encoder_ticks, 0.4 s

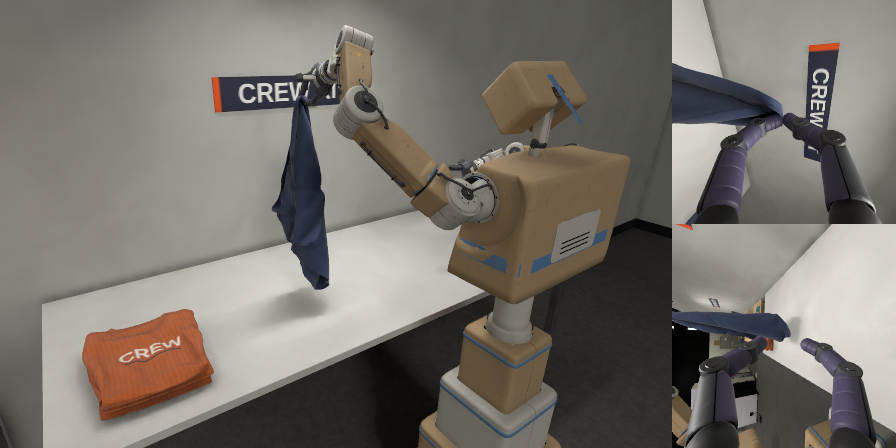R joints 75 62 -74 93 -32 27 -122, 517 -222 1169, 42 82 -39, 0 -43 -90, 39, tips 0 -28 146, 0 27 147. L joints 136 33 -85 63 -77 -11 -62, 596 332 1519, 91 -1 -42, 42 0 91, 0, tips 0 6 146, 0 -9 145. Torso joints 612. Base. Camera -564 992 1633, 77 -52 -37, -56 -83 1
2901,2757,1202,3106,1683,2353,658,39,0,-28,146,0,27,147,3598,2425,1078,2766,1169,1920,1340,0,0,6,146,0,-9,145,612,0,0,2048

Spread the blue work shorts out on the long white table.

2901,2758,1203,3110,1683,2350,659,39,0,-28,146,0,28,147,3599,2427,1078,2768,1168,1920,1340,0,0,-22,128,0,28,120,612,-3,6,2054
